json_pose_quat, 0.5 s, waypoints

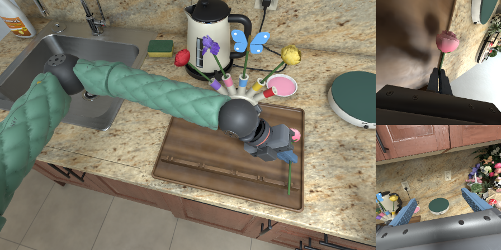R 537 -553 353, 100 2 -7, 3 -100 7, 110. L 619 -317 44, 8 -73 -67, 6 -67 74, 5. Camera 296 -197 631, 48 25 -84, 36 -93 -7
{"right": {"position": [0.537, -0.553, 0.353], "rotation": [0.015, 0.731, 0.033, 0.681], "gripper": 0.110}, "left": {"position": [0.619, -0.317, 0.044], "rotation": [0.403, 0.914, 0.044, 0.027], "gripper": 0.005}}

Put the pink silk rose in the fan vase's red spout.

{"left": {"position": [0.650, -0.317, 0.116], "rotation": [0.247, 0.942, -0.137, 0.179], "gripper": 0.007}}
